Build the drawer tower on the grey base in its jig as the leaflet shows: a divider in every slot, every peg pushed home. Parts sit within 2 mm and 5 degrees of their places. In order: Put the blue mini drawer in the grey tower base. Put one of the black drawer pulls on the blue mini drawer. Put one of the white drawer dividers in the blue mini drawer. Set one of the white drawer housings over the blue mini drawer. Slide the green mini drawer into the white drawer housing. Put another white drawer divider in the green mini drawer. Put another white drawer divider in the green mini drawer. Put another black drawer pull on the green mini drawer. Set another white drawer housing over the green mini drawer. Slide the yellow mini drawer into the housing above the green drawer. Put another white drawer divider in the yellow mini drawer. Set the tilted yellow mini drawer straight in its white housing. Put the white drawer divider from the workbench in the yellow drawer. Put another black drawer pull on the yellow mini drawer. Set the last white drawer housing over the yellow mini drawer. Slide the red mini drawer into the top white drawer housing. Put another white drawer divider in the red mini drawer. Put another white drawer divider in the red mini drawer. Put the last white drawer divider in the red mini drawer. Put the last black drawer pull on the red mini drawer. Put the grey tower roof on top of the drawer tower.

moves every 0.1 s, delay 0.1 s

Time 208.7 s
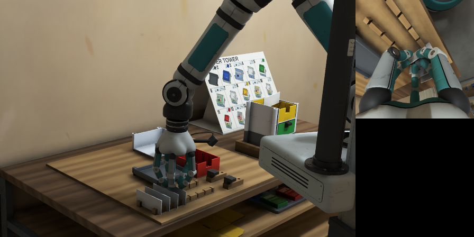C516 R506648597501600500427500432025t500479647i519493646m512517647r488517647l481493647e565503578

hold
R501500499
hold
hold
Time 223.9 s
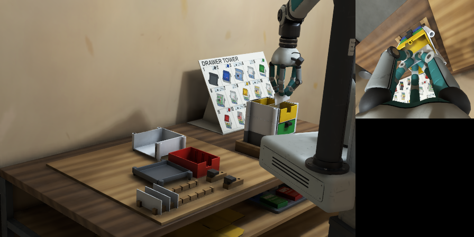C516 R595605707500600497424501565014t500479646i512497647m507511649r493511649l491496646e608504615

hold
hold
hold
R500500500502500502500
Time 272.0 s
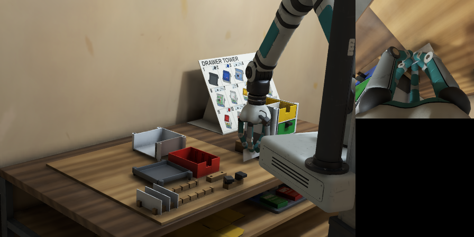C516 R570647683500600500427500569014t500480647i510496647m507510648r493510649l489496647e594510619

R501459499
R501455499
R501456500
R501456500
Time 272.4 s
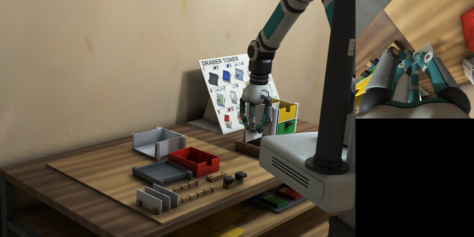C516 R570629683500600500427500569014t500480647i510496647m507510648r493510649l489496647e597502610

R501456500
R501456499501501500500
R502457500503501501500
R510463507504500501500
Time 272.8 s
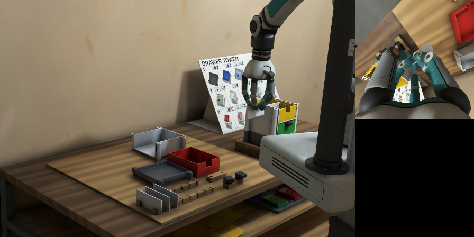C516 R570610683500600502428499569014t500480647i510496647m507510648r493510649l489496647e600496600

R519472515504500501500
R526485523505501501500
R532495527505501501500
R534499528505501500500
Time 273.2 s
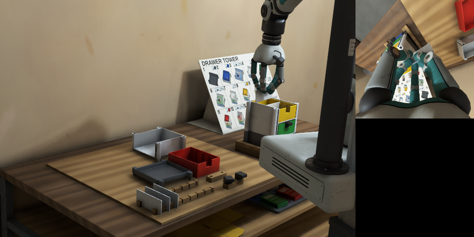C516 R579600691498600509428492569014t500480647i510496647m507510648r493510649l489496647e605494596

R533500527505501500500
R530503525505500501500
R526507521504500500500
R516510513
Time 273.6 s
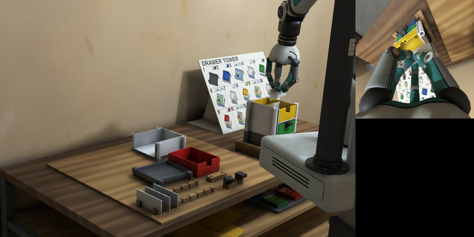C516 R592601703497599516429487569014t500480647i510496647m507510648r493510649l489496647e608496601

R507511504501500500500
R502507500
hold
hold
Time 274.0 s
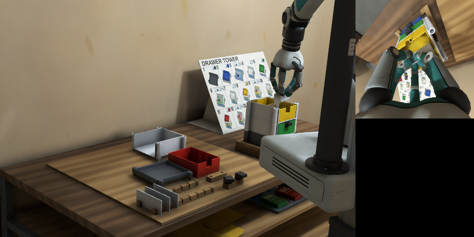C516 R595605706497599517429486569014t500480647i510496647m507510648r493510649l489496647e609497605

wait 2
R500499500
R498500502500501499500
R497501503
R497502503
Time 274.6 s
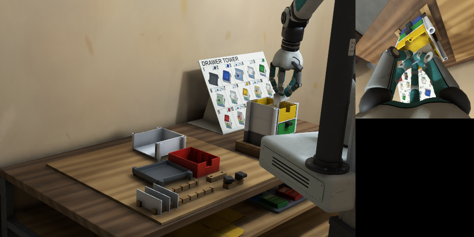C516 R595605706498599517429487569014t500480647i510496647m507510648r493510649l489496647e609498605

R498502501499500500500
R500504500
R500504499
R499502497
